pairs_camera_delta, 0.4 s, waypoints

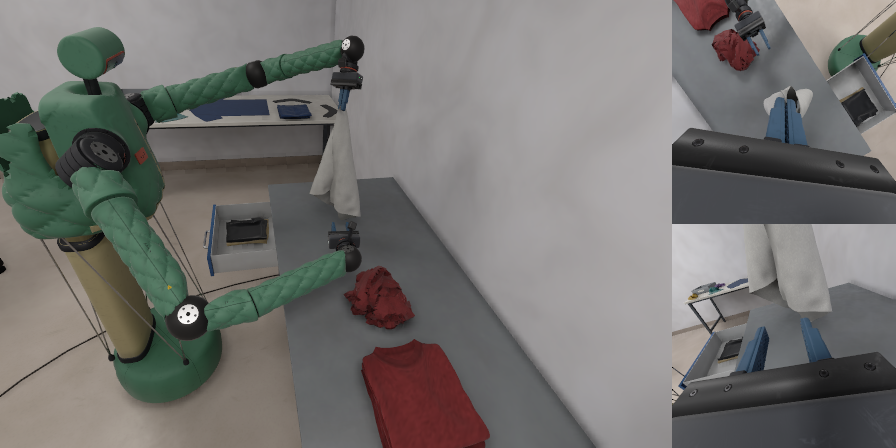R 16 7 1294, -12 -52 85, 99 -2 13, 43. L 23 -440 1277, -18 97 16, -84 -24 49, 2. Base. Camera 1814, 5 -81 -58

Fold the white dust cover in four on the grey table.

R: position x=+0 y=+0 z=+0 | L: position x=+1 y=+0 z=-3 rotation rx=-5.6 ry=-12.3 rz=-2.8 grip=-2 | base forward=+0 left=+0 turn_left=+0.0
